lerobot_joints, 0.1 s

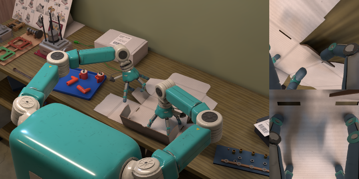R joints 89 34 -78 85 91 -84 -68, 495 -80 12, 0 0 -100, -73 69 0, 126, tips 0 -73 123, 73 0 123, 0 73 123, -73 0 123. L joints 86 42 -74 66 108 -72 -53, 592 127 46, 2 -39 -92, 2 92 -39, 38, tips 0 23 108, 96 0 108, 0 -28 111, -96 0 109. Torso joints 326. Base. Camera -624 -695 1296, 63 43 -64, 56 -83 -1
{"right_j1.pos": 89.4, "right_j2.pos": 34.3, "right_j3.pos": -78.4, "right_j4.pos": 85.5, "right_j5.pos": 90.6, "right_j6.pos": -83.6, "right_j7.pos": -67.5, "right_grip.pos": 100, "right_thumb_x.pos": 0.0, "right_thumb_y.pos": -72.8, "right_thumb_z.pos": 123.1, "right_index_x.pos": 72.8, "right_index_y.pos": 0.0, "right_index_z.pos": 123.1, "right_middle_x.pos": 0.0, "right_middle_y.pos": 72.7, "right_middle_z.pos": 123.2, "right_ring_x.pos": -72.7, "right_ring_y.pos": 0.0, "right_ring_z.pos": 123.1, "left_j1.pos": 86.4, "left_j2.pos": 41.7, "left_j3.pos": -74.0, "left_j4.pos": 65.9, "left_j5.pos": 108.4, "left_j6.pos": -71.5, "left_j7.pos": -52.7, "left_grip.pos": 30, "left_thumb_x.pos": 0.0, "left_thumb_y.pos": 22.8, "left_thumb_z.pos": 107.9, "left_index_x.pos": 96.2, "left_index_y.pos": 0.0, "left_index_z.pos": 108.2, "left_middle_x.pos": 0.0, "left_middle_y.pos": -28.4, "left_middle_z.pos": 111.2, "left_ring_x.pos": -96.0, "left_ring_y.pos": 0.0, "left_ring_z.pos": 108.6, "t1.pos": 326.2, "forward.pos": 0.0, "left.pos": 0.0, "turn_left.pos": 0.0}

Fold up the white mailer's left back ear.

{"right_j1.pos": 88.3, "right_j2.pos": 33.7, "right_j3.pos": -79.3, "right_j4.pos": 85.0, "right_j5.pos": 89.8, "right_j6.pos": -82.7, "right_j7.pos": -67.9, "right_grip.pos": 93, "right_thumb_x.pos": 0.0, "right_thumb_y.pos": -66.8, "right_thumb_z.pos": 125.1, "right_index_x.pos": 65.5, "right_index_y.pos": 0.0, "right_index_z.pos": 126.0, "right_middle_x.pos": 0.0, "right_middle_y.pos": 65.2, "right_middle_z.pos": 125.8, "right_ring_x.pos": -67.8, "right_ring_y.pos": 0.0, "right_ring_z.pos": 124.2, "left_j1.pos": 88.2, "left_j2.pos": 40.5, "left_j3.pos": -77.2, "left_j4.pos": 64.8, "left_j5.pos": 106.3, "left_j6.pos": -73.7, "left_j7.pos": -51.3, "left_grip.pos": 28, "left_thumb_x.pos": 0.0, "left_thumb_y.pos": 19.2, "left_thumb_z.pos": 107.4, "left_index_x.pos": 96.3, "left_index_y.pos": 0.0, "left_index_z.pos": 108.0, "left_middle_x.pos": 0.0, "left_middle_y.pos": -28.3, "left_middle_z.pos": 110.8, "left_ring_x.pos": -95.8, "left_ring_y.pos": 0.0, "left_ring_z.pos": 108.7, "t1.pos": 325.5, "forward.pos": 0.0, "left.pos": 0.0, "turn_left.pos": 0.0}
